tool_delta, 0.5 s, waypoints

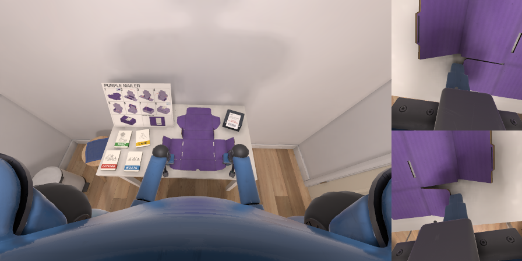R 188 861 278, -6 99 9, 100 6 -2, 0. L -168 886 286, -1 100 9, 100 1 -3, 0. Base. Camera 1699, 0 86 50, 100 0 0

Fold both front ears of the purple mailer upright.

R501464484514500502500 L500501501499499499501 B500500500
